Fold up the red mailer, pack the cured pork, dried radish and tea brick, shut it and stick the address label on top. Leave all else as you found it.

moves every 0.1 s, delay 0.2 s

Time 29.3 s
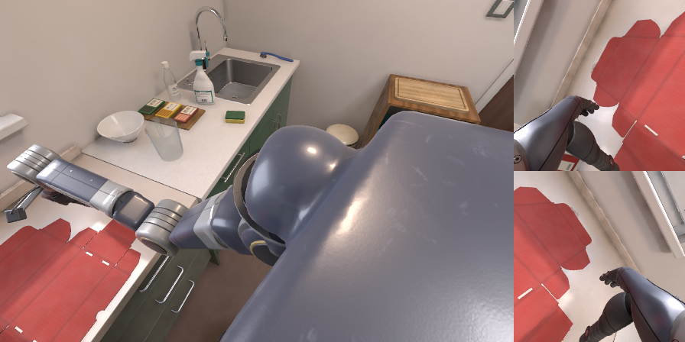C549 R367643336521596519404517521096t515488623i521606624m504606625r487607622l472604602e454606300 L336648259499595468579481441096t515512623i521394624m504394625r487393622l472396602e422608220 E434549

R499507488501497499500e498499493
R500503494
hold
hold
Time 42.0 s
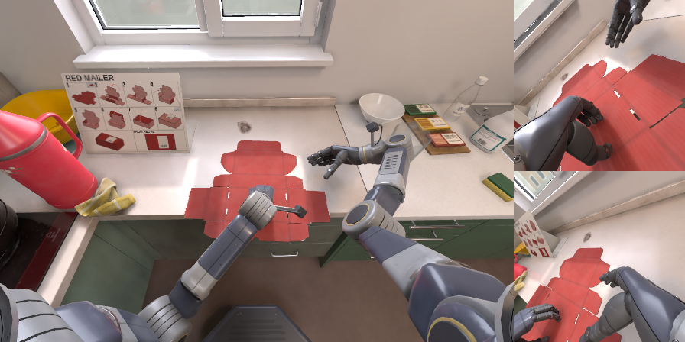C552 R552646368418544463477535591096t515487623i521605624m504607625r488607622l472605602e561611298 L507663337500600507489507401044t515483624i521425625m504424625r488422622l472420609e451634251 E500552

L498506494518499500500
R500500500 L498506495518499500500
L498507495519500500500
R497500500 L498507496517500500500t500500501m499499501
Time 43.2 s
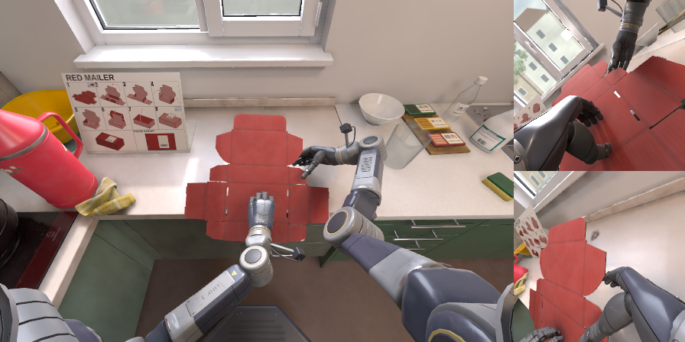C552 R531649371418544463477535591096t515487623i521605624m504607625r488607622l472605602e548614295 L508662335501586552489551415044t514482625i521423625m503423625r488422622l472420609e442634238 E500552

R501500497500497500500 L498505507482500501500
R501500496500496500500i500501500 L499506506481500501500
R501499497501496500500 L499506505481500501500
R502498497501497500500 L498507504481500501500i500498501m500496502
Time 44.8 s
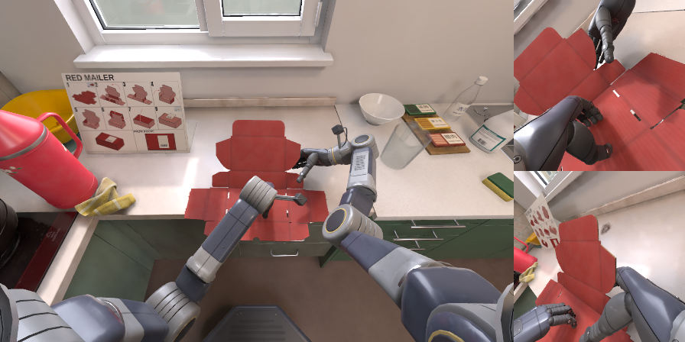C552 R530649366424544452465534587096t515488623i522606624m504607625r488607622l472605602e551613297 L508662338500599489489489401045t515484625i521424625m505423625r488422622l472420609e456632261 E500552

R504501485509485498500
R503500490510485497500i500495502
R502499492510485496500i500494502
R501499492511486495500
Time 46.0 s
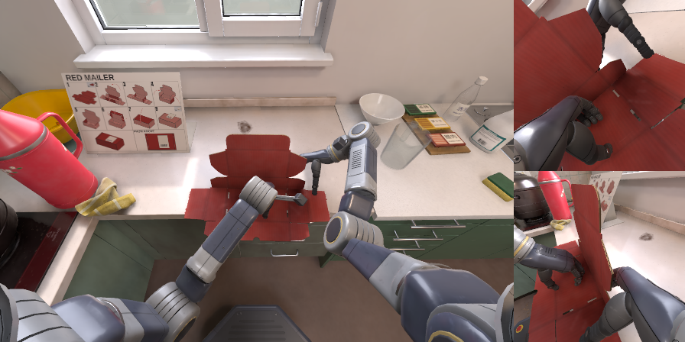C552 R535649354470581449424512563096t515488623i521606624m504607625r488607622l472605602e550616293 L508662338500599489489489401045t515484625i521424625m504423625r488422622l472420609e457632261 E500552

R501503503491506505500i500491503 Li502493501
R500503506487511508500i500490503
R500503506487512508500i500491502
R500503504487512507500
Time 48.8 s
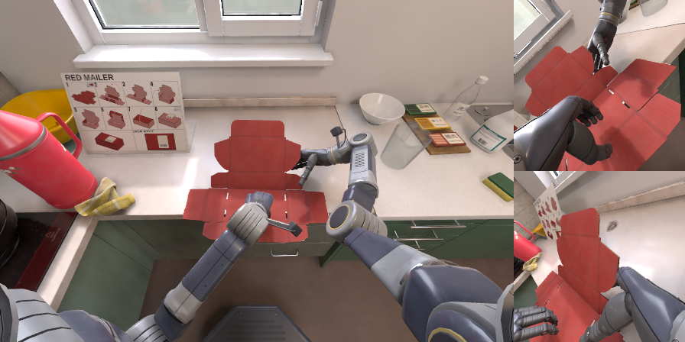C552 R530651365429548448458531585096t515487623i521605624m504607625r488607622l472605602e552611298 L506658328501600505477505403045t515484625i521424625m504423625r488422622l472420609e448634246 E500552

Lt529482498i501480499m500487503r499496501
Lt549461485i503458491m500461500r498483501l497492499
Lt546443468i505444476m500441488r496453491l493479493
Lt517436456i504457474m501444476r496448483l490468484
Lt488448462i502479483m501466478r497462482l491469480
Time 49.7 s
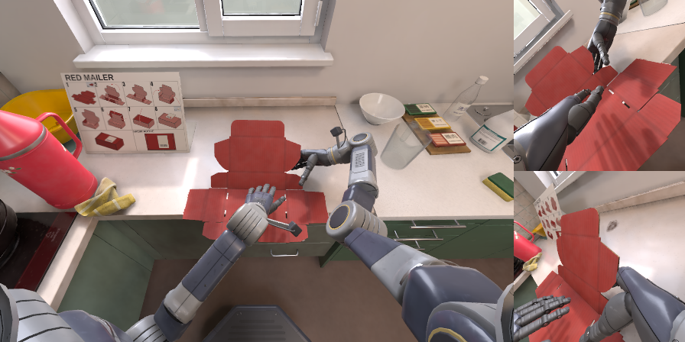C552 R530651365429548448458531585096t515487623i521605624m504607625r488607622l472605602e552611298 L506658328501600505477505403029t559398574i527358598m504349604r483361604l461381589e448634246 E500552

L492505494502511497500t498500501
L489506493503515496500t498500500i500500499r500499499
R500499498500501500500 L488507493503516495500t501500500i500501500
L488508494503516495500t501500500
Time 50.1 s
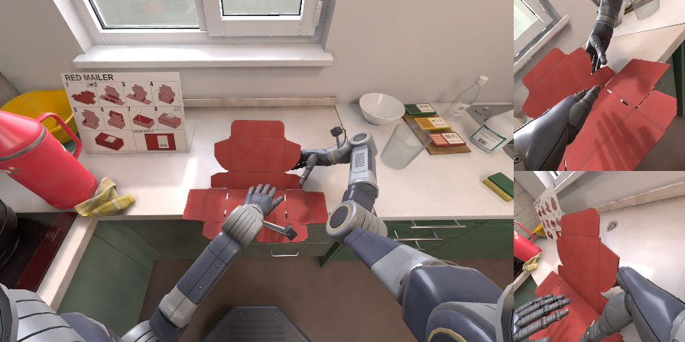C552 R530651365429548448458531585096t515487623i521605624m504607625r488607622l472605602e552611298 L504660327504600507467508406029t556396575i527356597m504347602r482355597l460378585e445634239 E500552

R499499499 L489508495503516496500
L490507496503516496500t499500500i500499500
L490508497503516496500t501500500
L493511496505514494500t499500500
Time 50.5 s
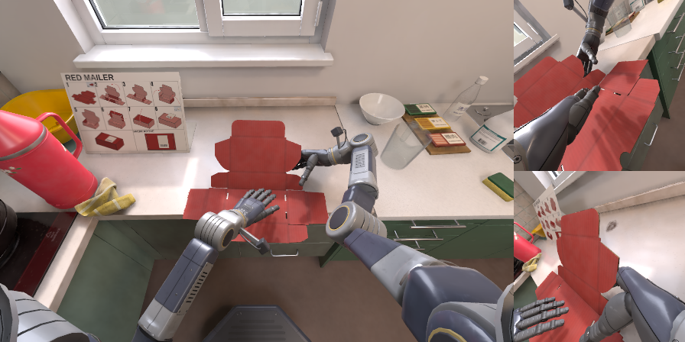C552 R530651365429548448459531586096t515487623i521605624m504607625r488607622l472605602e552611298 L499663325513599509446515417029t556396574i527357597m504347602r482355597l460377585e443633231 E500552

L497515494508511492500
L501519493510507490500
L505522493511505488500
L506523493511503488500
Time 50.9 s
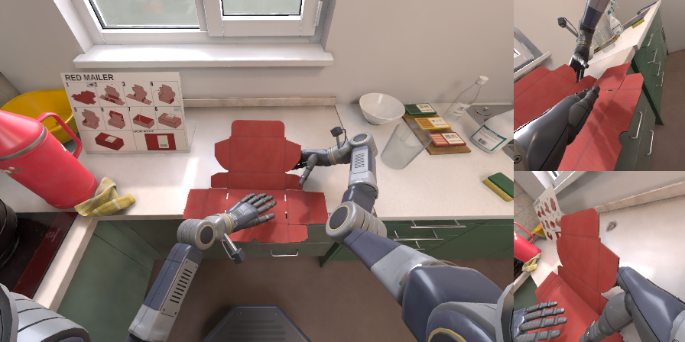C552 R530651365429548448459531586096t515487623i521605624m504607625r488607622l472605602e552611298 L498669323525596515433528431030t555396574i527356597m504347602r482355597l460377585e442632225 E500552

L505523494510502489500
L504522496507501492500e496499501
L502520498504501496500
R500499492500498500500 L501515499t499499500
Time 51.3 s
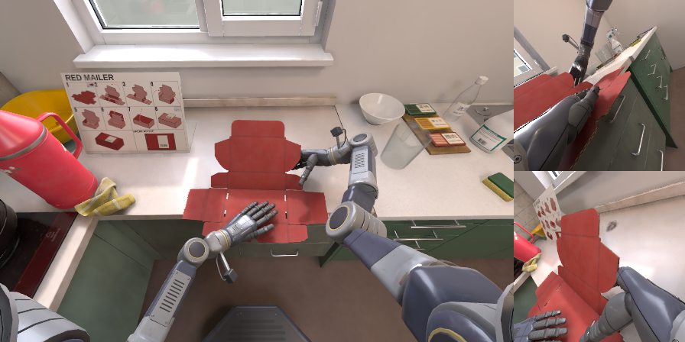C552 R530651365429548448459531586096t515487623i521605624m504607625r488607622l472605602e552611298 L500679321541587527437549440029t555396574i527356597m504347602r482355597l460377585e440631222 E500552

R500499478500496501500 Ll500500501
R500499475502492501500 Lt501500500i500503503l500502503
R502498484507488499500 L500506498
R503498491511486497500 Lt502501500i500502501l500505506
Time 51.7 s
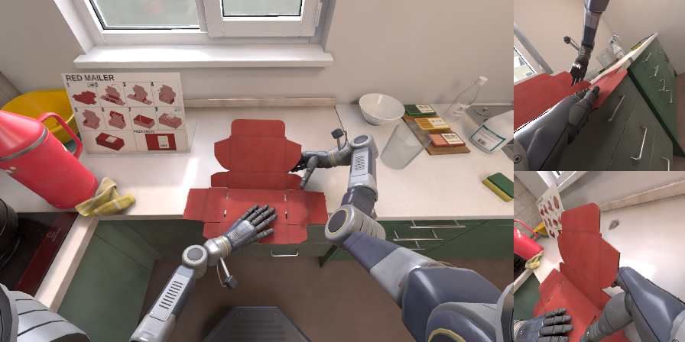C552 R530651359431547445455531584096t515487623i521606624m504607625r488607622l472605602e551615295 L501683322544584531438553442030t555396574i527356596m504345600r482353594l460373580e440631223 E500552

R503498493512486496500 Lt500500499i500500499m500502503r500503504l500504506
R502498494511486495500 Lt501500500l500506508
R501497494512487494500i500499500 Lt499500500i500501501m500503503r500504505l500507508
R501497494512487493500 Li500500501m500502502r500505506l500507509
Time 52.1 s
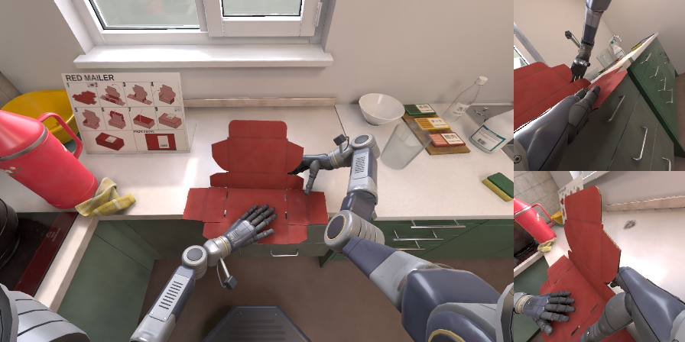C552 R532650355445559441439520577096t515487623i521607624m504607625r488607622l472605602e551614295 L501683322544584532438554443030t556396574i527356596m504345600r483352594l460373580e440631223 E500552

R501497494512487492500 Lm500502502r500505506l500507508
R501497493513488492500 Lm500502503r500505506l500508508
R500498493513489493500 Lt502500500m500503503r499506506
R500498493513489492500 Lr499505506
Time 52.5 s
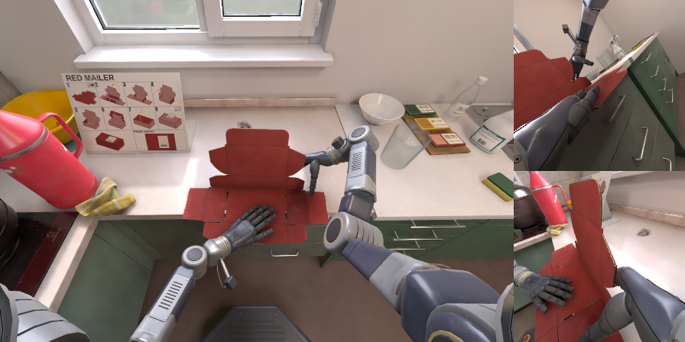C552 R533650353464576445427514567096t515488623i521605624m504607625r488607622l472605602e550616293 L501683322544584532438554443030t555396574i527356597m505346601r483354596l460375582e440631223 E500552

R500499493513489492500 Lt500500501m500502502r499505506
R500500492513489492500 Lt499500500
R500501492513489493500 Lr499504504l499507507
R500502492513489493500 Lt501500500l499507508
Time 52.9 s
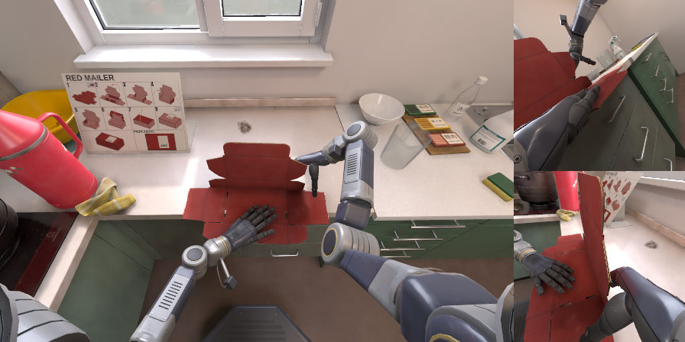C552 R534650351482589458418510557096t515488623i520605624m504607625r488607622l472605602e549620288 L501683322544584532438554443030t557397575i527356597m505347602r482354597l460376583e440631223 E500552

R500503493513490493500i502500500 Lt498499500
R500504492513490493500 Lt498499500r500505506l500507508
R500506490514489493500 Ll500508509
R501509488513489494500 Lr500506506l500509509
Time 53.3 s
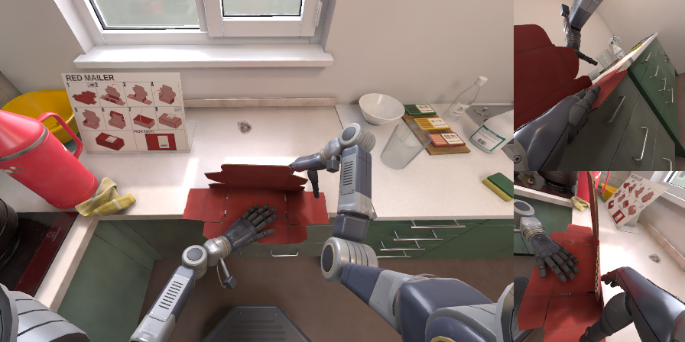C552 R534651349497597476411508546096t515488623i520606624m504607625r488607622l472605602e549624281 L501683322544584532438554443029t556396574i527356597m504347602r482355597l460376583e440631223 E500552

R501512488512491495500i502500500 Lm500501501l500508508
R501515488511491497500 Lt501501500
R501518488511491498500 Lr500504504l500508508
R501517489508494498500i503499500 Lt500501500
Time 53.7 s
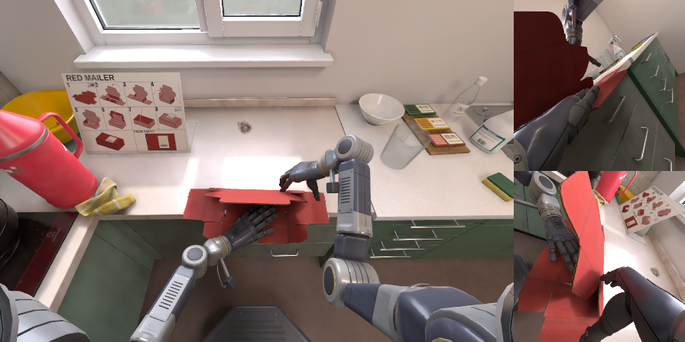C552 R535654346507600497406507534096t515488623i520606624m504607625r488607622l472605602e549629271 L501682323543584532438554443029t555396574i527356597m504347603r482356598l460377585e440631224 E500552

R501514492502497498500i505497501 L500508497496500500500t499500500l501508508
R500512494i508496502 Lt502501500
Ri509495502 Lt503501500
R500511495i510495502 Lt503501500m499500500
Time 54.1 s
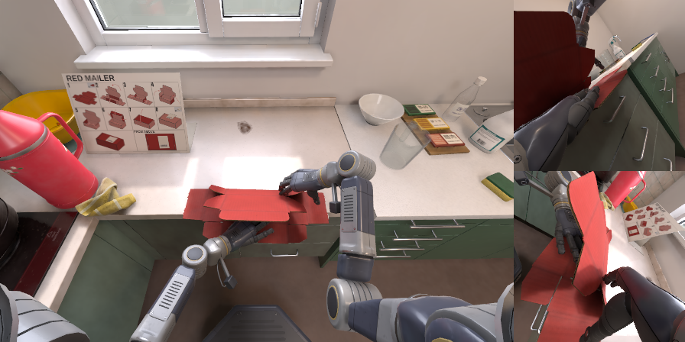C552 R535656345505599510404502529096t515488623i515608623m503607625r488607622l472605602e550631266 L501682323543584532438554443029t555396574i527356597m504347603r482356598l460377585e440631224 E500552

Ri511495502 Lt503501500
Ri511495502 Lt502500500r500503504
Ri511495502 Lm500499500
Ri510495502 Lt498499500
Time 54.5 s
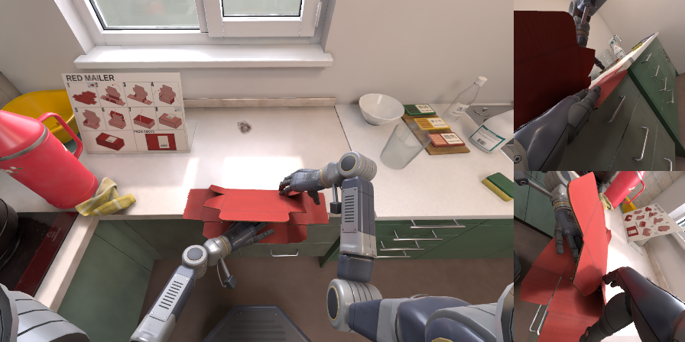C552 R535656345505599510404501529096t515488623i517608623m504607625r488607622l472605602e550631265 L501682323543584532438554443031t559398574i527356597m504347603r482356598l460377585e440631224 E500552

Ri510495502 Lt494498500r500503503l501509509
Ri511495502 Lt494498500m501500499r500504504
Lt495498500m500499499r500503503
Ri512495502 Lt496498500m500500499
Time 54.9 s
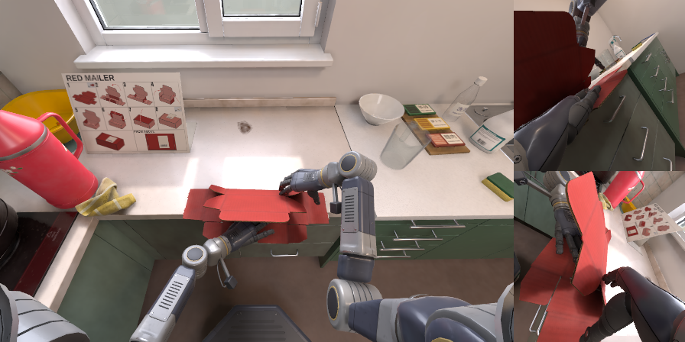C552 R535656345505599510404501529096t515488623i517608623m504607625r488607622l472605602e550631265 L501682323543584532438554443030t556396574i527356597m504346602r482355598l460377585e440631224 E500552

Ri512495502 Lt498499500
Ri513495502 Lt499500500
Lt499500500
Ri514494502 Lt501500500
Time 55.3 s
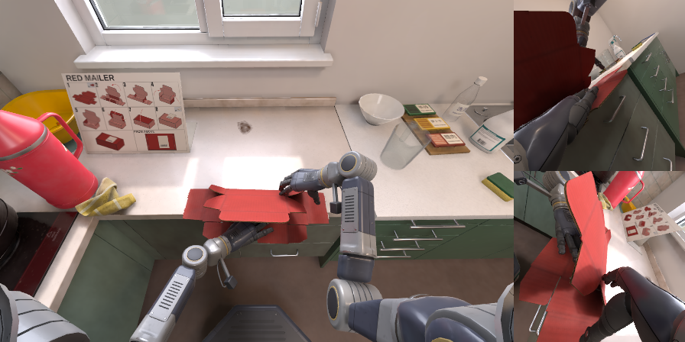C552 R535656345505599510405501530096t515488623i518608623m504607625r488607622l472605602e550631265 L501682323543584532438554443028t552395574i527356597m504347602r482355598l460377585e440631224 E500552

Lt502501500r500503503
Ri514494502 Lt503501500l500510509
hold
Lt503501500
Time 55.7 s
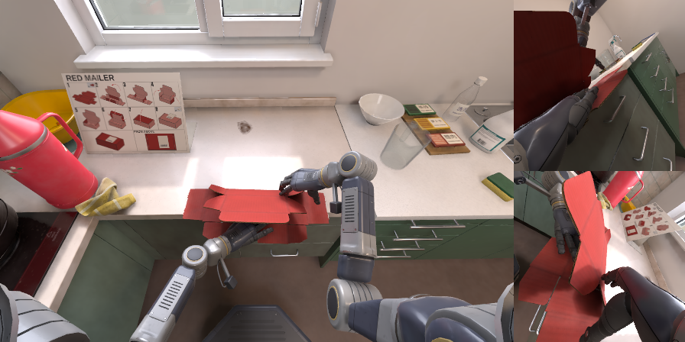C552 R535656345505599511405501530096t515488623i520608623m504607625r488607622l472605602e550631265 L501682323543584532438554443029t553395574i527356597m504347601r483355598l460377585e440631224 E500552

Ri513494501 Ll500510510
hold
hold
Lr500502502
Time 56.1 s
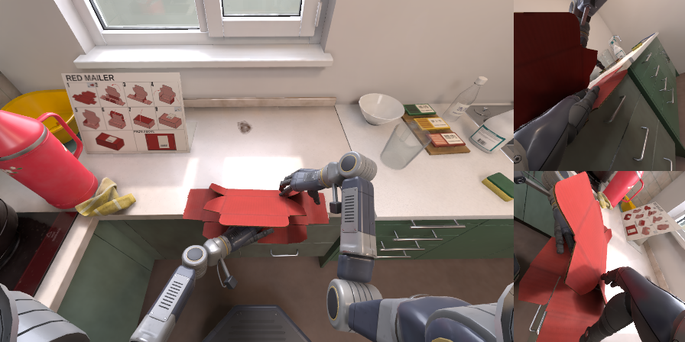C552 R535657345505599510405501530096t515488623i521608623m504607625r488607622l472605602e550631265 L501682323543584532438554443029t556396574i527356597m504347601r483356598l460377585e440631223 E500552

hold
Lt500500501
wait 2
Ri512495501 Lt501500500
Lt499499500r500502503
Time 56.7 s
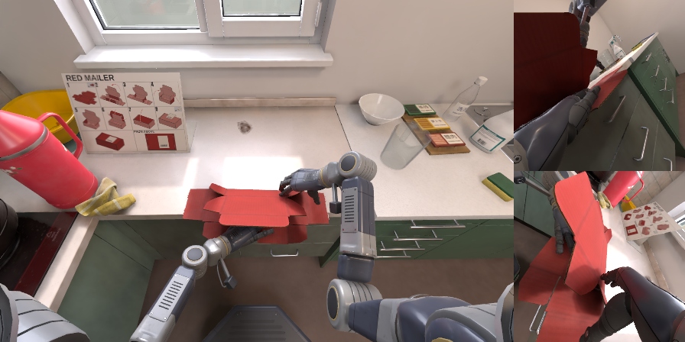C552 R535657345505599510405502530096t515488623i521608623m504607625r488607622l472605602e550631265 L501682323543584532438554443030t557397575i527356597m504347601r482356598l460377585e440631223 E500552

Ri512495501 Lt499500500
Ri512495501 Lt501500500
Ri512495501 Lt498499500r499502502
Lt499499500
Lt501500500r499501501
Lr500502502
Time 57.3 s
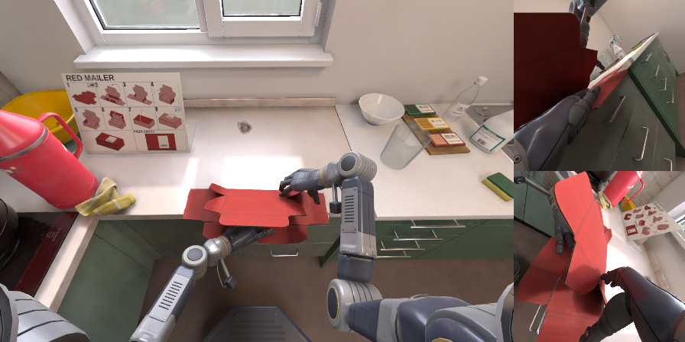C552 R535657345505599510405502530096t515488623i521608623m504607625r488607622l472605602e550631265 L501682323543584532438554443030t557397574i527356597m504347601r482355598l460377585e440631223 E500552

Lt499500500
Lr500502502
Ri512496501
Ll501511510
Lt499500500
hold
Lt499499500
Lr500501501
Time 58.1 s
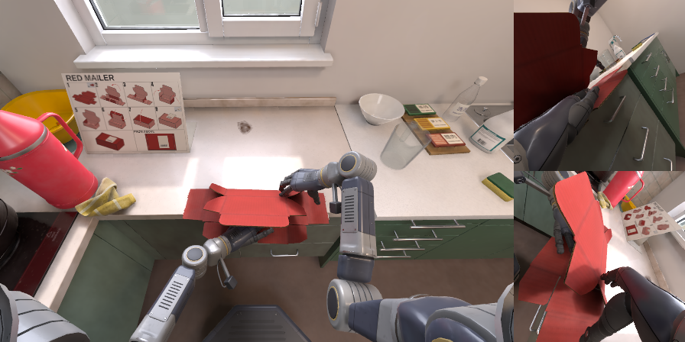C552 R535657345505599510405502530096t515488623i521608623m504607625r488607622l472605602e550631265 L501682323543584532438554443029t554396574i527356597m504347601r482355598l460377585e440631223 E500552

hold
Lt501500500
Lt502501500
Lt500500499
Lt498499500
Lt498499500
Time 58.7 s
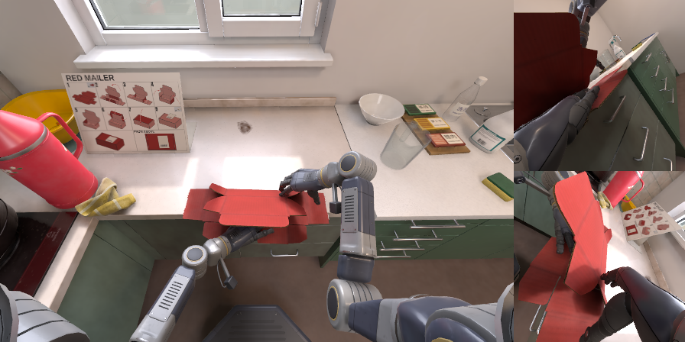C552 R535657345505599510405502530096t515488623i521608623m504607625r488607622l472605602e550631265 L501682323543584532438554443030t556396574i527356597m504347601r482355597l460377585e440631223 E500552

Ri511497501
Lt501501500
hold
Ri511496501
Ri511495501 Lt500501500
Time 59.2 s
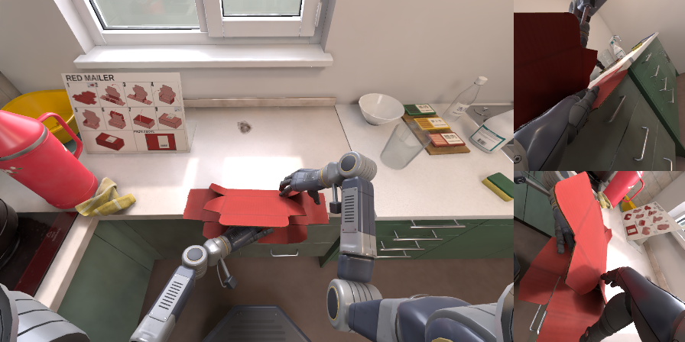C552 R535657345505599510405502530096t515488623i521609623m504607625r488607622l472605602e550631265 L501682323543584532438554443029t555396574i527356597m504347601r482355597l460377585e440631223 E500552

Ri511495501 Lr499501501l500510510
Lt499500500
Lt501500500
Lt502500500
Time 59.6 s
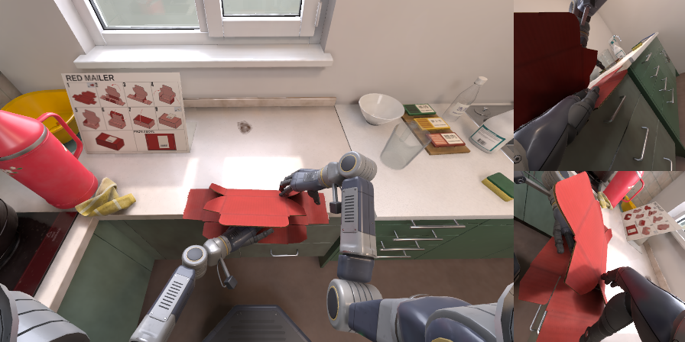C552 R535657345505599510405502530096t515488623i521608623m504607625r488607622l472605602e550631265 L501682323543584532438554443030t556397574i527356597m504347601r482355597l460377585e440631223 E500552

Lt501500500
Lt499499501
Lt497499501
Lt499500500r500501502
L500508498
Lt501500500
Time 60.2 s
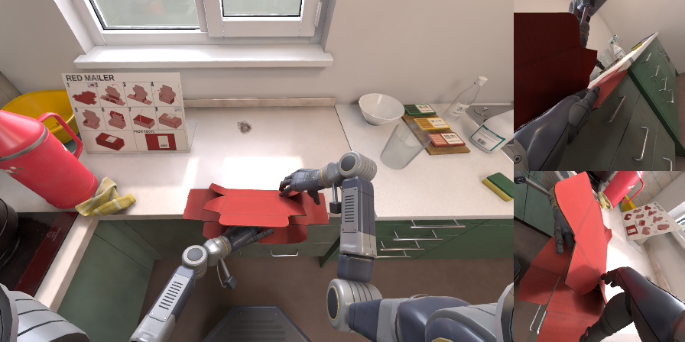C552 R535657345505599510405502530096t515488623i521608623m504607625r488607622l472605602e550631265 L501682323543584532438554443029t554396575i527356597m504347601r482355597l460377585e440631223 E500552

Lr500502502
Lr500503503
Lr500502502
Lt501500500r500501500
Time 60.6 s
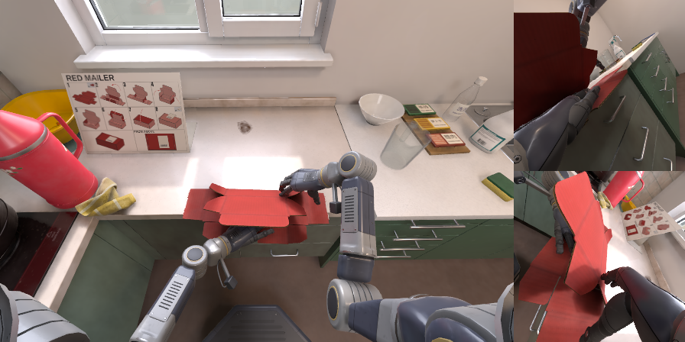C552 R535657345505599510405502530096t515488623i521608623m504607625r488607622l472605602e550631265 L501682323543584533438554443030t556396575i527356597m504347601r482355598l460377585e440631224 E500552

Lr500501501
Lt499500500
hold
Lr500501501
Ll501510509
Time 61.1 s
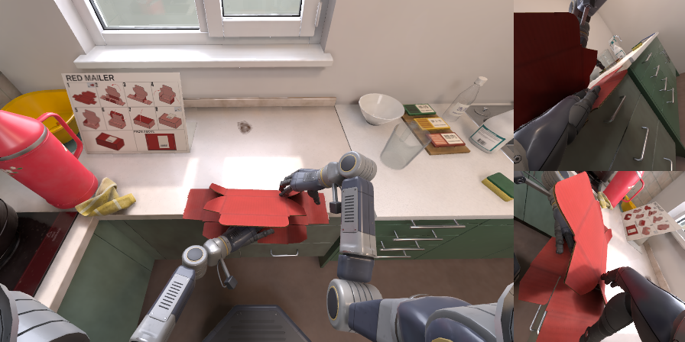C552 R535657345505599510405502530096t515488623i521608623m504607625r488607622l472605602e550631265 L501682323543584533438554443030t556396574i527356597m504347601r482355597l460377585e440631224 E500552

Lt499499500
Ll500511509
Lt500500499
Ll500511510
Lt501500500l500512510
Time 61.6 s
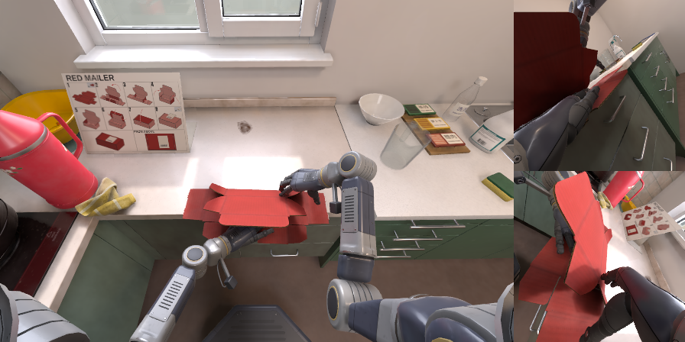C552 R535657345505599510405502530096t515488623i521608623m504607625r488607622l472605602e550631265 L501682323543584532438554443029t555396574i527356597m504347601r483355597l460377585e440631224 E500552

Lt499500500
Ri510496501 Lt499500501
Lt500500501l500510510
Lt499500500l500511511
Lt501500500l500511510
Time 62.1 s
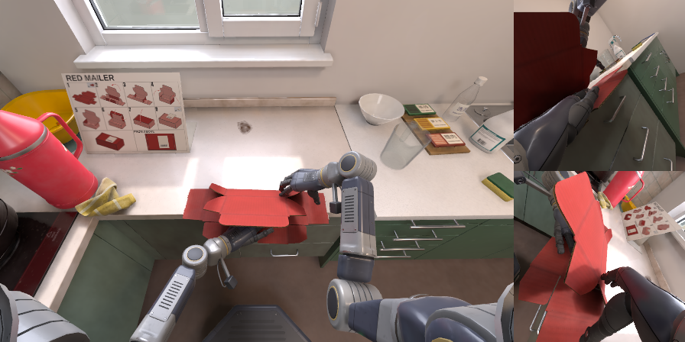C552 R535657345505599510405502530096t515488623i521608623m504607625r488607622l472605602e550631265 L501682323543584532438554443029t555396574i527356597m504347601r482355597l460378585e440631224 E500552

Lt498499500l500511511
Lt495498500
Lt497499500
Lt499500500
Lt503501500l501510510
